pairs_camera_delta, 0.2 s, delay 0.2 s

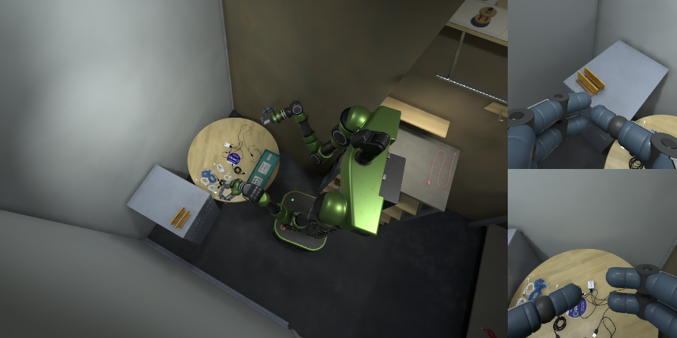R 50 -341 1597, -77 -16 62, 44 -84 33, 19, tips 0 -17 126, 12 19 129, -12 19 129. L -183 138 1389, -79 35 50, -19 -92 35, 0, tips 0 7 141, 12 -10 144, -12 -10 144. Base. Camera 1984, 1 -36 -93

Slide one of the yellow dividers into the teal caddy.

R: position x=+0 y=+0 z=+0 rotation rx=+0.0 ry=-0.1 rz=+0.0 grip=+8 thumb thumb_x=+0 thumb_y=-5 thumb_z=+4 index index_x=+0 index_y=+2 index_z=+2 middle middle_x=+0 middle_y=+2 middle_z=+2 | L: position x=+0 y=+0 z=+0 grip=+17 thumb thumb_x=+0 thumb_y=+11 thumb_z=+5 index index_x=+0 index_y=-7 index_z=+3 middle middle_x=+0 middle_y=-7 middle_z=+3
